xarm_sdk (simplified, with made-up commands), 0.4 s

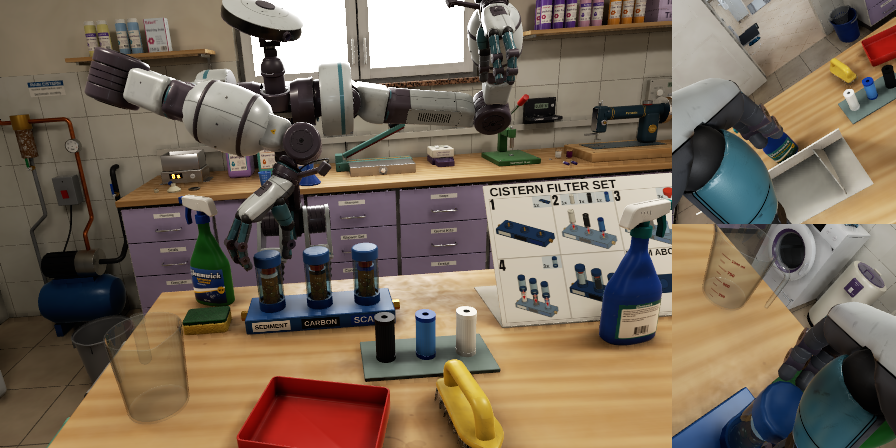R 670 9 158, 0 0 -100, 45 -89 0, 70, tips 21 13 153, 30 103 155, 6 103 154. L 431 563 488, 0 0 -100, -100 0 0, 119, tips 21 14 152, 30 -130 154, 6 -130 154. Base. Camera 1613 166 522, -95 0 -31, 2 100 -7
right.set_servo_cartesian([670.3, 9.2, 158.4, 179.9, 0.3, 26.9])
right.set_gripper_position(500)
right.move_thumb(21.4, 12.7, 153.4)
right.move_index(29.8, 103.0, 154.7)
right.move_middle(5.9, 103.4, 154.5)
left.set_servo_cartesian([430.5, 563.3, 488.1, 180.0, 0.0, -90.0])
left.set_gripper_position(850)
left.move_thumb(21.4, 13.5, 151.9)
left.move_index(29.9, -129.6, 153.6)
left.move_middle(5.8, -130.1, 154.5)
base.move(0.0, 0.0, 0.0)

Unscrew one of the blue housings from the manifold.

right.set_servo_cartesian([670.1, 9.0, 158.3, 179.9, 0.3, 26.9])
right.set_gripper_position(401)
right.move_thumb(21.5, 19.3, 153.4)
right.move_index(29.7, 94.6, 154.7)
right.move_middle(5.9, 95.0, 154.5)
left.set_servo_cartesian([430.5, 563.1, 488.3, 180.0, 0.0, -90.0])
